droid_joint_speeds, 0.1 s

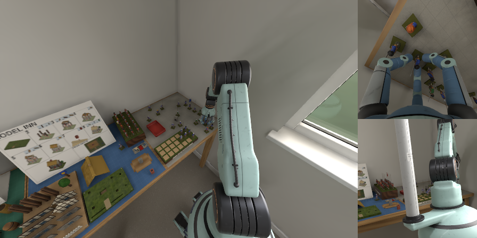R joints 46 42 90 9 43 -63, 366 -400 34, 0 1 -100, 98 19 0, 25, tips 0 -20 147, 18 10 147, -18 11 146. Torso joints 268. Base. Head -41 46. Camera 34 157 698, 53 -46 -72, -65 -76 0

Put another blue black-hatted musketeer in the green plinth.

[0.00, 0.00, 0.00, 0.00, 0.00, 0.00, 0.88, 0.000, 0.000, 0.000, 0.000, 0.000, 0.000, 0.000, 0.000, 0.000, 0.000, 0.000, 0.000, 0.00, 0.00, 0.00]
